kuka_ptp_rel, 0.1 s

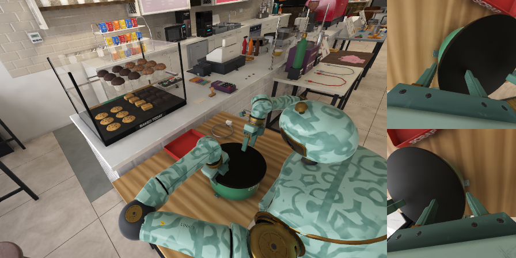R joints 101 54 -65 133 -110 110 -136, 396 -154 141, 1 29 -96, 1 -96 -29, 69. L joints 115 38 -85 129 129 -90 118, 393 60 125, 0 -32 -95, 0 -95 32, 68. Torso joints 194. Base. Camera 90 441 730, 61 -52 -59, -69 -72 -8

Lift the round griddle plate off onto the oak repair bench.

R: PTP_REL {A1 -0.12, A2 0.06, A3 -0.09, A4 -0.18, A5 -0.04, A6 -0.08, A7 -0.22}
L: PTP_REL {A1 -0.12, A2 -0.11, A3 -0.06, A4 -0.24, A5 -0.05, A6 -0.02, A7 -0.13}
